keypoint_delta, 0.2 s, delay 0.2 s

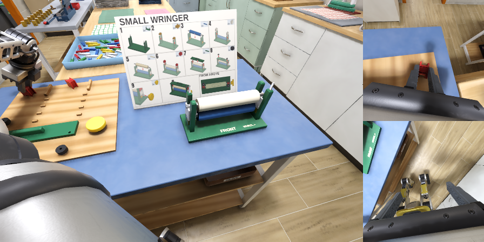R 279 146 49, 0 100 0, 85 0 -53, 110. L -608 360 517, -57 82 7, 12 0 99, 22. Base. Head 32 47. Camera 1266, 0 73 68, 100 0 0

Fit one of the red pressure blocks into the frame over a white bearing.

L527443500529522462545522488 B500500500
